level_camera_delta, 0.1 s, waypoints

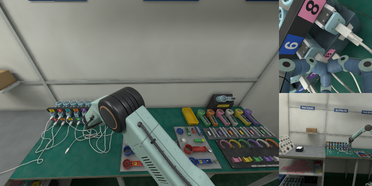R -246 636 550, 3 72 69, 10 69 -72, 0, tips 0 -5 130, 8 6 132, -8 5 132. Base. Camera 731, 0 59 81, 100 0 0

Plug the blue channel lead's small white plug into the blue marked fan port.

R500501510500502499499t500506496i487492489m513491490 B500500500
